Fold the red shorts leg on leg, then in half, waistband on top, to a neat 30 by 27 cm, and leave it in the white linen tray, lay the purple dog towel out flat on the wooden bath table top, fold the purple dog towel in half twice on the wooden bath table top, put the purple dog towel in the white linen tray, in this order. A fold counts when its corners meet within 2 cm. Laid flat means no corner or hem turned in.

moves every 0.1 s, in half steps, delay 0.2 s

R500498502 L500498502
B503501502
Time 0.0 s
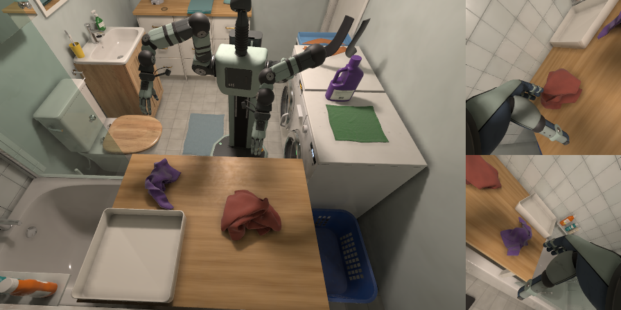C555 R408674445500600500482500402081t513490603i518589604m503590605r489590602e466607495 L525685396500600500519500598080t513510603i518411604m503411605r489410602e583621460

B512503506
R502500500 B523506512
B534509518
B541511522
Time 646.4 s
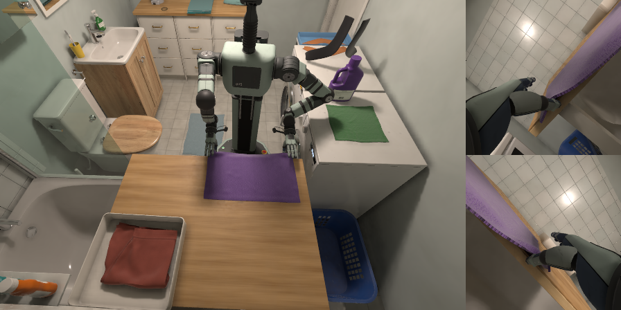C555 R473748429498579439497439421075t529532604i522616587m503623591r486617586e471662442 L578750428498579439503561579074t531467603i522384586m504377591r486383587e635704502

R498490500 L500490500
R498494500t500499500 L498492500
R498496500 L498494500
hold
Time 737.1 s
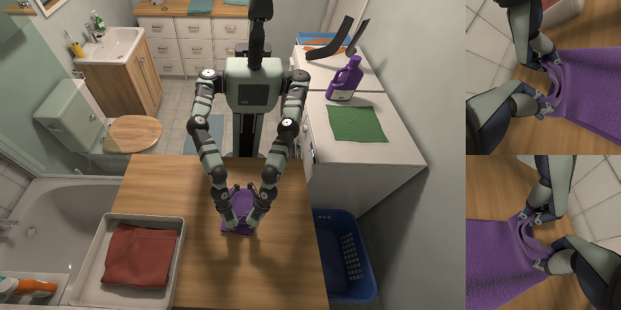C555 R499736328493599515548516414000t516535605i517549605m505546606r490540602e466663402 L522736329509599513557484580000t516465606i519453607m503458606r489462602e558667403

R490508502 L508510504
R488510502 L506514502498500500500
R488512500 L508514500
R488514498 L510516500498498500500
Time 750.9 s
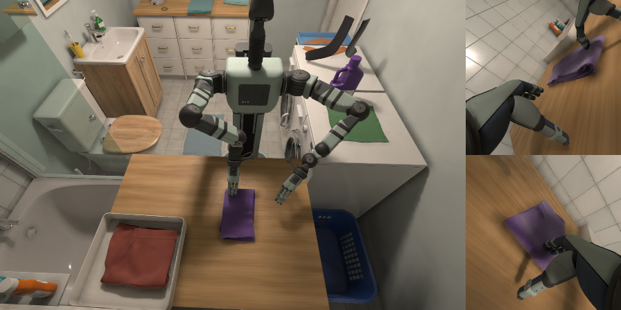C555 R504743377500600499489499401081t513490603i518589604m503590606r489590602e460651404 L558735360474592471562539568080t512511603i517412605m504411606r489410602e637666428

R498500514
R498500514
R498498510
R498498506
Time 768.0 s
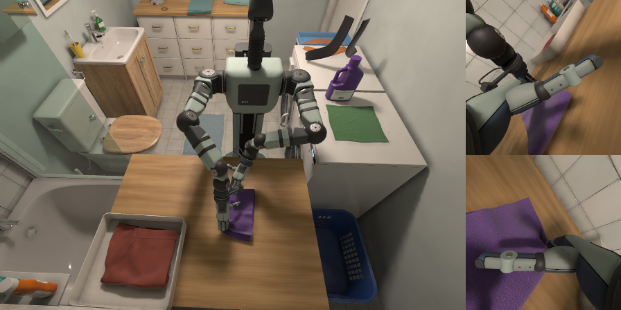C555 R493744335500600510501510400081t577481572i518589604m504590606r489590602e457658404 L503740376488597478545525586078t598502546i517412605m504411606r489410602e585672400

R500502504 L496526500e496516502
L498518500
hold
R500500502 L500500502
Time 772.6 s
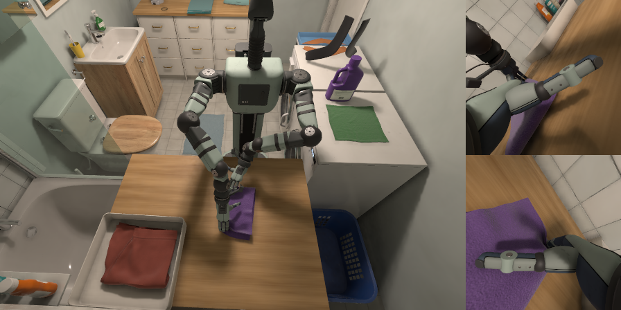C555 R493745335500600509501509400081t577481572i518589604m504590605r489591602e457659404 L502748380488597478545525586079t598502546i517411604m504409605r489409602e583677401

L500498510
L500500510
L502500510
L502498510
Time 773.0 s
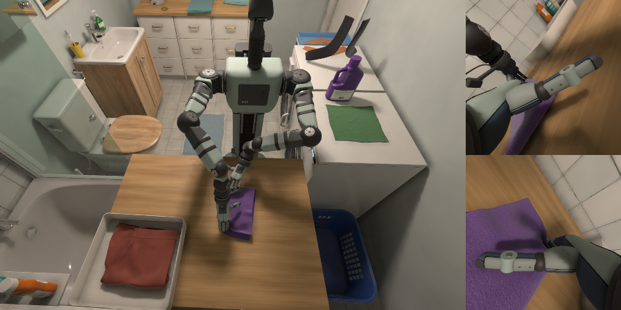C555 R493745335500600509501509400081t577481572i518589604m504590605r489591602e457659404 L502748382488597478545525586079t598502546i517411604m504409605r489409602e583677401

L500498510
L500500510
L500500510
L500498510
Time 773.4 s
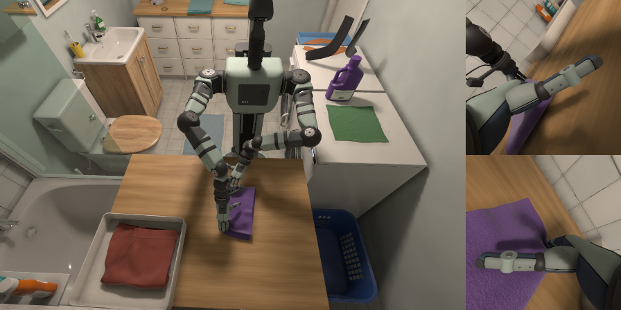C555 R493745335500600509501509400081t577481572i518589604m504590605r489591602e457659404 L502748384488597478545525586079t598502546i517411604m504409605r489409602e583678401

hold
L500500504
L502500504
hold
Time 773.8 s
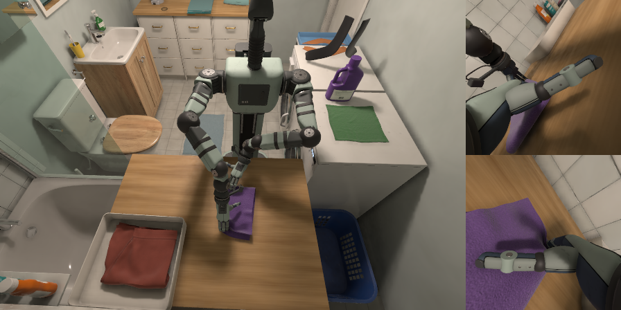C555 R493745335500600509501509400081t577481572i518589604m504590605r489591602e457659404 L502748385488597478545525586079t598502546i517411604m504409605r489409602e583679401

hold
hold
L500486502
L502472504
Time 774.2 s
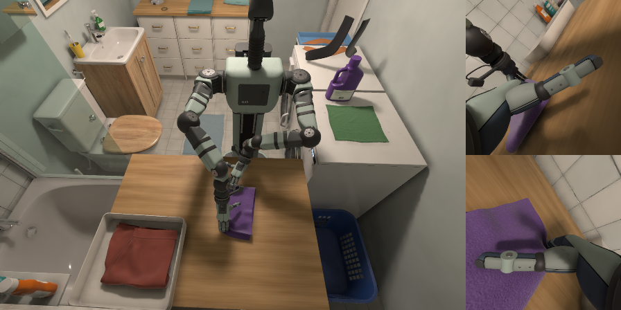C555 R493745335500600509501509400081t577481572i518589604m504590605r489591602e457659404 L503748385488597478545525586079t598502546i517411604m504409605r489409602e583679401

L506464504e512510504
L508462502e514508502
L514464500498502500500
L520468499496504500500
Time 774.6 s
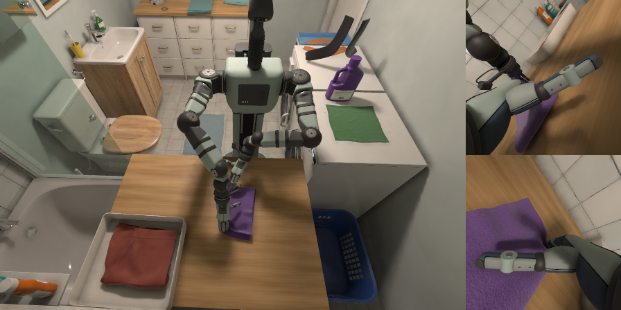C555 R493745335500600509501509400081t577481572i518589604m504590605r489591602e457659404 L503743386488597478545525586078t598502546i517412604m504410606r489409602e585680402

L530472495496504500500
L538476493498504502500
L538482493498504502500
L532488493
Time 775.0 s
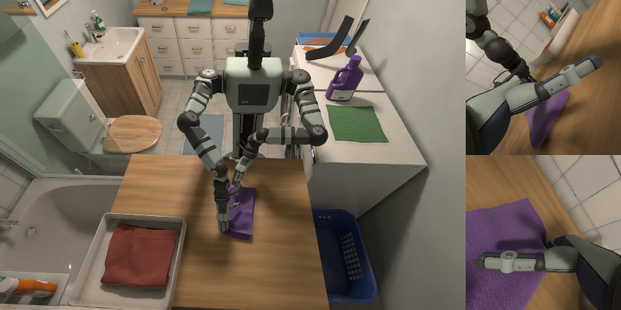C555 R493745335500600509501509400081t577481572i518589604m504590605r489591602e457659404 L510736384487596477548527584078t598502546i517412604m504410606r489409602e593675402

L518494497
L506498502500502500500
L500498502
hold
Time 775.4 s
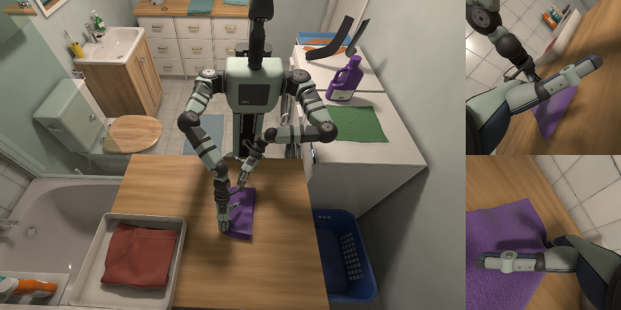C555 R493745335500600509501509400081t577481572i518589604m504590605r489591602e457659404 L514734383486596476549528583078t598502546i517412604m504410606r489409602e599672403

hold
hold
L510498498t485508525
L522498493498502500500t463513544
L536496489498504502500t437510550
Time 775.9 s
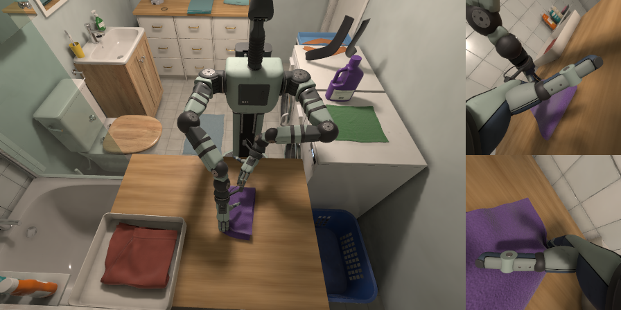C555 R493745335500600509501509400081t577481572i518589604m504590605r489591602e457659404 L514734383486596476549528582078t598502547i517412604m504410606r489409602e600672403

L548494485498506502500t430501534e571492526
L559494478496508502500
L565496474496508504500
L565496472496508504500t491498501
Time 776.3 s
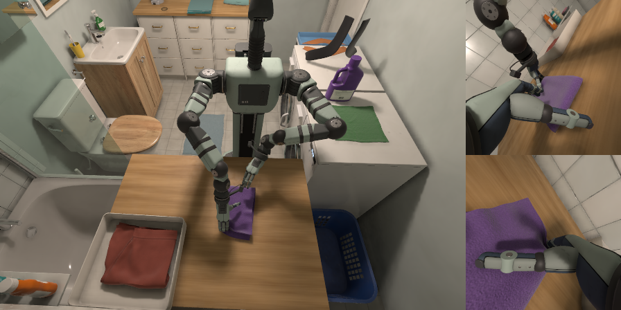C555 R493745335500600509501509400081t577481572i518589604m504590605r489591602e457659404 L523733380484596475552529580080t530514601i517412604m504410606r489409602e614669409

L565498470496510502500t496500500
L563498468494510502500t497500500
L563500468496508504500
L563504466496508504500
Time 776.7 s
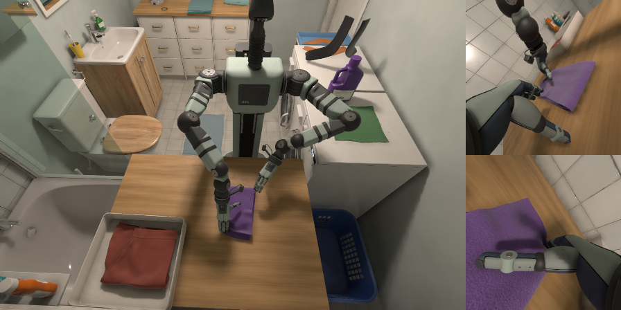C555 R493745335500600509501509400081t577481572i518589604m503590605r489591602e457659404 L536733374481595474556533576080t514511603i517412604m504410606r489409602e626668417

L561506464496508504500
L555508468496506502500
L545508473496506502500
L533506479e510510514
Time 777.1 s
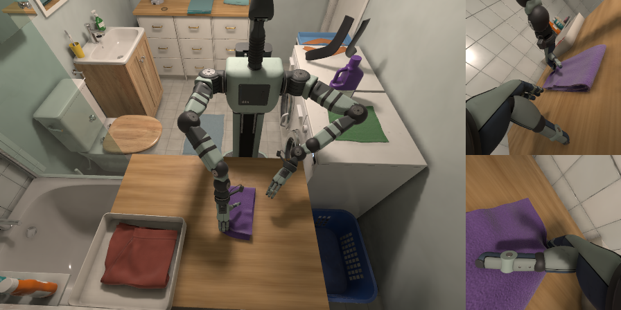C555 R493745335500600509501509400081t577481572i518589604m503590605r489591602e457659404 L552734365476593472560537571080t513510603i517412604m504410606r489409602e636667427

L524506485500502502500e504506506
L510502494500502500500e500500500
Le498502498
hold
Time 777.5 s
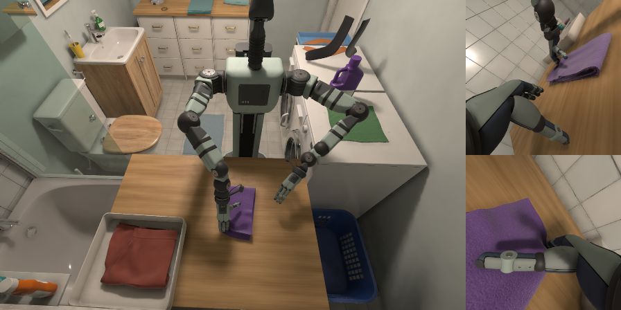C555 R493745335500600509501509400081t577481572i518589604m503590605r489591602e457659404 L559735361474592471562539569080t513510603i517412604m504410606r489409602e638668429

hold
L500498500
hold
R500498502
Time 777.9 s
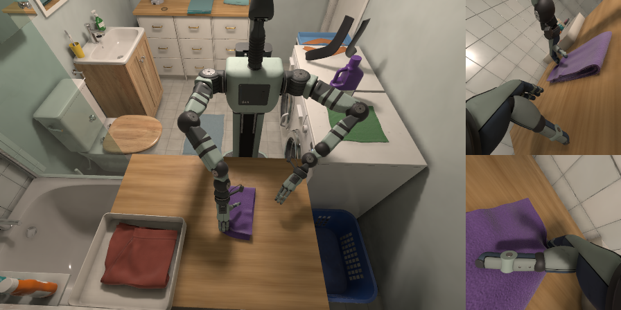C555 R493745335500600509501509400081t577481572i518589604m503590605r489591602e457659404 L559735360474592471562539568080t513510603i517412604m504410606r489409602e638669429

R500494502 L498500502
R500490502
R500484500
R498484496
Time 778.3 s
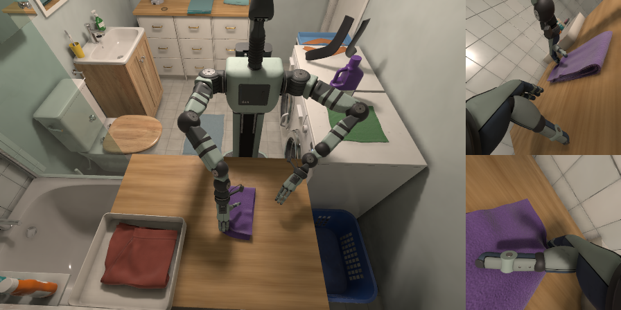C555 R493744335500600509501509400081t577481572i518589604m503590606r489591602e457658404 L559735360474592471562539568080t513510603i517412604m504410606r489409602e638669429

R498490490
R497494482
R497496476
R497496474
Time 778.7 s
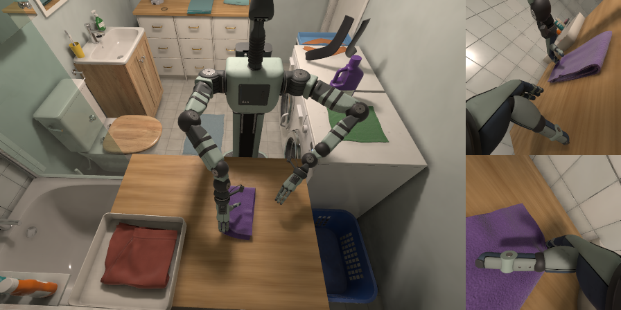C555 R493742333500600510501510400081t577481572i518589604m503590606r489590602e458657404 L558735360474592471562539568080t513510603i517412604m504410606r489409602e638669429

R495496472
R495494474
R495490476
R495486478
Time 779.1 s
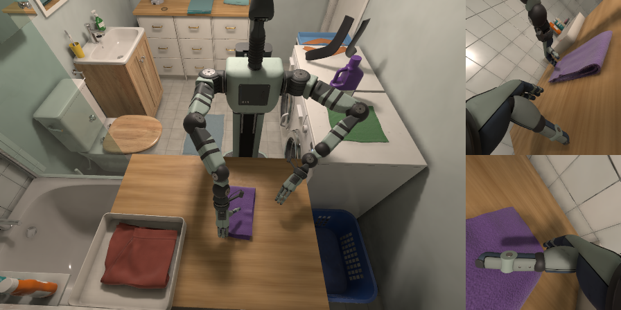C555 R493742326500600510501510400081t577481572i518589604m503590606r489590602e464660403 L559736360474592471562539568080t513510603i517412604m504410606r489409602e638669429

R493484482
R492482488500498500500
R490482498498492500500
R488480502496488500500
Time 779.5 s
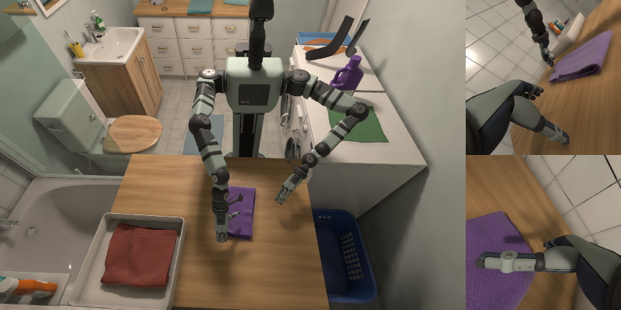C555 R492739322500600510502510401081t577481572i518589604m503590606r489590602e468661402 L559736360474592471562539568080t513510603i517412604m504410606r489409602e638669429

R486482506496486498500
R484482506496484498500
R480482509496484498500
R480482511496484498500
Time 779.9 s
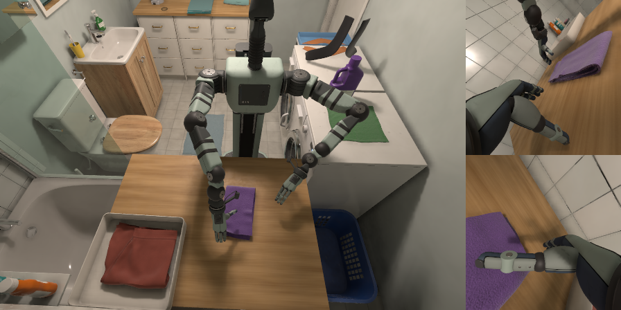C555 R490735322499600507511507401081t577481572i518589604m503590606r489590602e464658403 L559735360474592471562539568080t513510603i517412604m504410606r489409602e638669429

R478482513496484500500e460494511
R478482515496486500500e464496509
R478484515496488498500
R482486513498488498500
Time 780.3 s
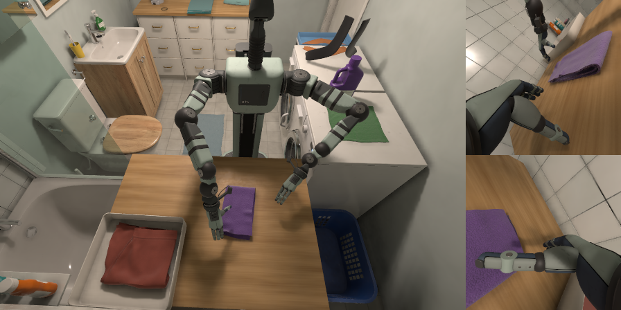C555 R485731324499600503524504403081t577481572i518589604m503590606r489590602e453654405 L558735360474592471562539568080t513510603i517412604m504410606r489409602e638669429

R486490512498492500500
R492494508498496500500
hold
hold
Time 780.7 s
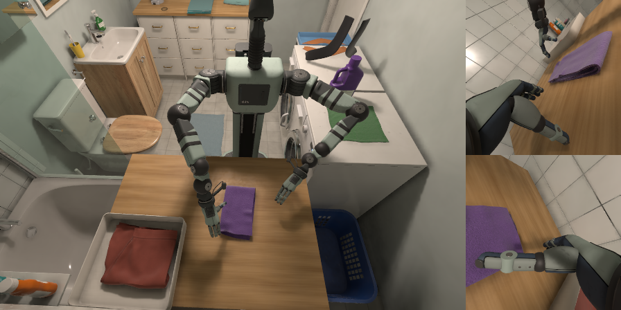C555 R482729325499600501530502405081t577481572i518589604m503590606r489590602e448652407 L558735360474592471562539568080t513510603i517412604m504410606r489409602e638669429

hold
hold
R496498506498496498500t476501520i500493501m500496500r500496500
R492498510498490498500t448508531i500492501m500495500r500494500
R488498512496484496500t440514528
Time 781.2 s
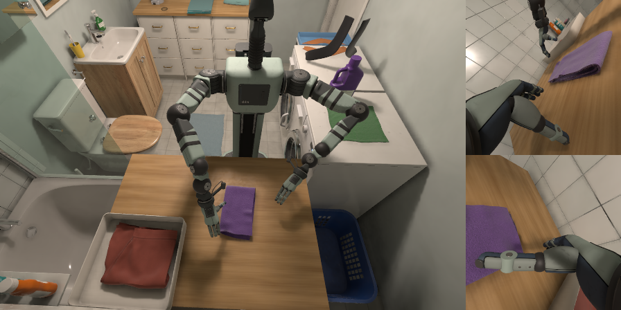C555 R482729325500600501532501405081t573480577i518587605m504589606r489589602e447652408 L559736360474592471562539568080t513510603i517412604m504410606r489409602e638669429

R486498516492480494500t457513514m500496500r500495500
R485500520490476494500m500496500
R483498523490474492500t494505501m500496500
R485498524490472492500i500499500m500501499
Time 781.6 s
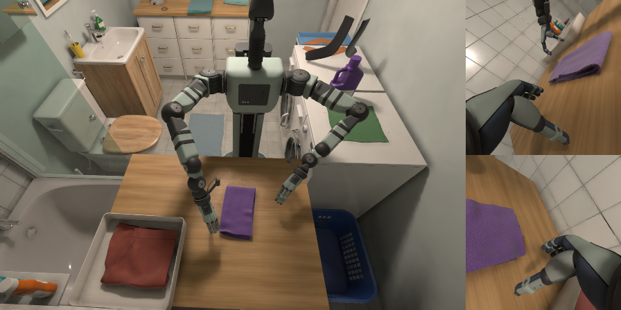C555 R479729328502600497543496410077t516492604i518581605m504584606r489583602e442652410 L558735360474592471562539568080t513510603i517412604m504410606r489409602e638669429

R487500524490472492500t500513502i500493501m500498500
R489500524490472492500t499500500i499500500m500499500
R491500524490472492500t500502500i500499500
R495500526492472492500t500513501i500493501m500495500
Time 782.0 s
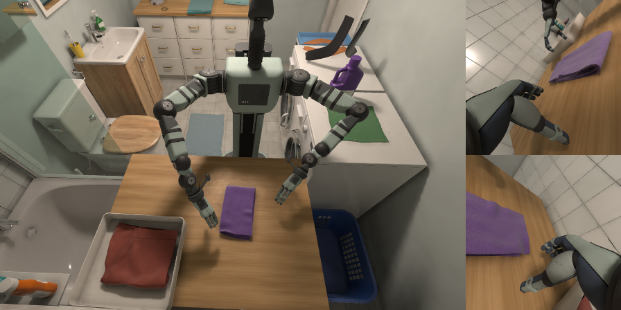C555 R476729333510599489563485424065t513501606i518577606m504581605r489582602e431654416 L558735360474592471562539568080t513510603i517412604m504410606r489409602e638669429

R499500526492472490500t501528500i500485501m500491500
R499500526492472490500t500496499i500504500m500501500
R499502526494472490500
R501504526496472488500
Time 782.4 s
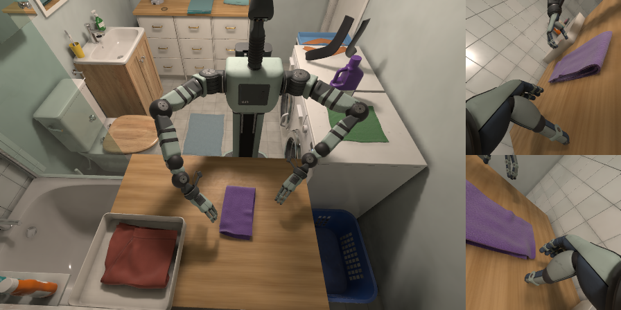C555 R476729338519597485576476440044t513516607i517570607m504575605r489582602e426656419 L558735360474592471562539568080t513510603i517412604m504410606r489409602e638669429

R499506528494472488500i500504499
R499508528494474488500 L500498502
R499510530496474488500
R499508528496474490500
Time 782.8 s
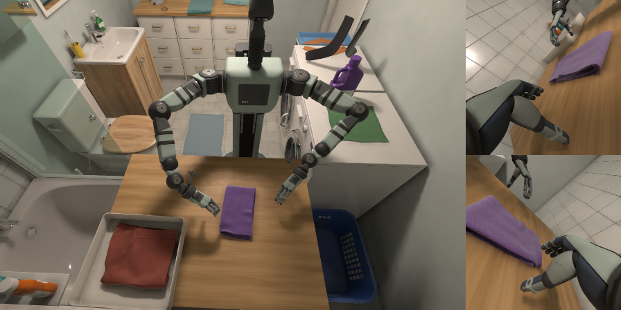C555 R476730343528595486584468457070t513498605i518581606m504581605r489582602e425659420 L558735360474592471562539568080t513510603i517412604m504410606r489409602e638669429

R501506524496478490500
R503504518496484492500
R500502514498490496500
R500500508498494498500
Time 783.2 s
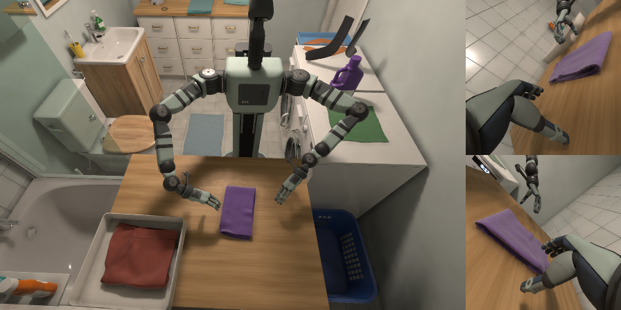C555 R476733349538592489588460475070t513498605i518581605m504581605r489582602e424664420 L558735360474592471562539568080t513510603i517412604m504410606r489409602e638668429

R500500504
R500500502500500500500
R500498502
Ri500499500m500498500r500498500
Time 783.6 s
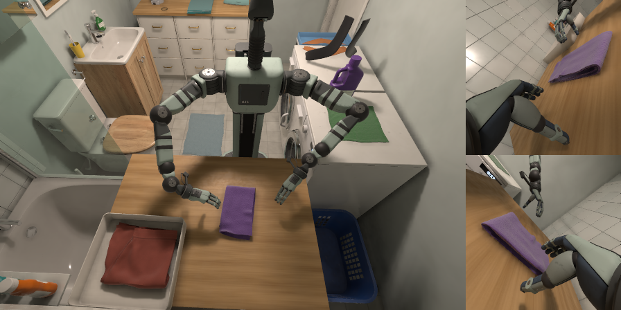C555 R476733349539591489588459477070t513498605i518581605m504581605r489582602e424665420 L558735360474592471562539568080t513510603i517412604m504410606r489409602e638668429

R504498506500500502500t500504500i500495500m500495500r500494500
R508498510500498504500t500507500i500492500m500492500r500491500
R512498512502498506500t500510500i500490500m500490500r500490500
R516498514502498508500t500510500i500496500m500495500r500495500
R521500517502496510500t500502500i500496500m500495500r500495500
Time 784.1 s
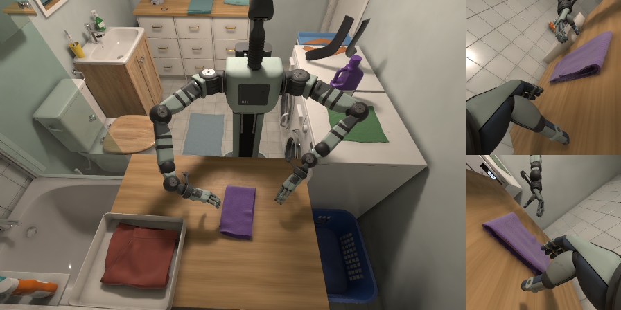C555 R477733350538592490589461478059t513503605i518575606m504575605r489575602e425663420 L558735360474592471562539568080t513510603i517412604m504410606r489409602e638668429

R521500519502494512500t500502500i500496500m500497500
R521500519502496512500t500502500
R521502519502496512500i500498500
R521502517502496512500t500499500
